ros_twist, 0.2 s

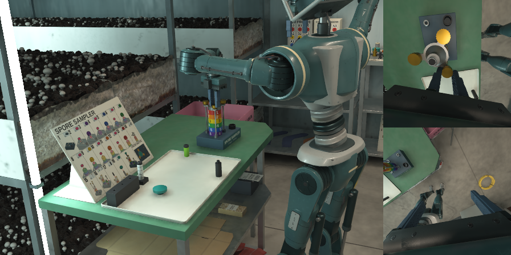R 354 -325 1316, 0 0 -100, 0 -100 0, 110. L 480 93 1063, 0 -1 -100, -100 5 0, 25. Base. Camera -866 1485 1653, 69 -64 -34, -69 -72 -6

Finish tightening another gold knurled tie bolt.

right_twist: {linear: {x: 0.000, y: 0.000, z: 0.000}, angular: {x: 0.00, y: 0.00, z: 0.00}}
right_gripper: {position: 0.110}
left_twist: {linear: {x: 0.000, y: 0.000, z: 0.000}, angular: {x: 0.00, y: 0.01, z: -1.92}}
left_gripper: {position: 0.017}
cmd_vel: {linear: {x: 0.000, y: 0.000}, angular: {z: 0.00}}
